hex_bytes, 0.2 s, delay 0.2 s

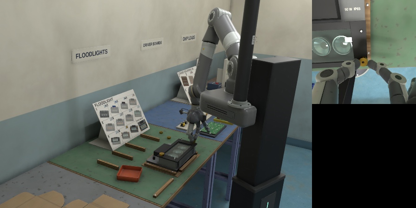R 246 717 1631, 0 100 1, 59 -1 81, 16, tips 0 -21 176, 30 125 157, 0 19 178, -30 125 157. Base. Camera 830, 1 31 95, 100 -4 0

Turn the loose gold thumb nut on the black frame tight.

80F8037FD7FB814246E4E800800800800800800800800800800800800800800800
